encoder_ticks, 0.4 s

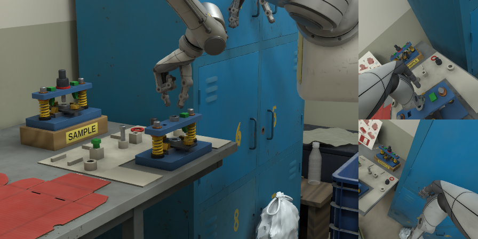R joints -30 74 70 131 -89 103 -141, 287 -456 312, -10 12 -99, 94 -31 -14, 104, tips 9 -10 133, 25 112 135, 7 113 135, -11 113 131. L joints 113 19 -113 130 45 -65 132, 444 -130 134, -1 2 -100, -94 35 1, 12, tips 15 -31 134, 16 -69 135, 7 -48 69, -11 -46 61. Torso joints 706. Camera 89 1317 466, 22 -94 -25, -97 -23 -1
1709,2889,2839,3540,1037,3223,449,104,9,-10,133,25,112,135,7,113,135,-11,113,131,3339,2268,762,3527,2557,1313,3549,12,15,-31,134,16,-69,135,7,-48,69,-11,-46,61,706

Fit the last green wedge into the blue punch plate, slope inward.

1709,2888,2839,3539,1036,3223,447,104,9,-10,133,25,112,135,7,113,135,-11,113,131,3282,2351,701,3449,2490,1410,3460,15,15,-29,134,16,-72,135,7,-48,76,-11,-43,70,706
